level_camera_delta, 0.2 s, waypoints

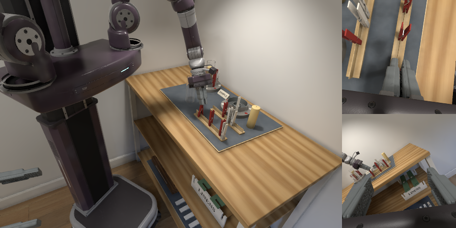R -279 389 245, 93 7 36, 31 38 -87, 94. L 158 483 791, 20 88 -42, -89 -1 -45, 7. Base. Camera 1408, 1 57 82, 100 -2 0

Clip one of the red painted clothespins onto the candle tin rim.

L503480501500500500493 B500500500
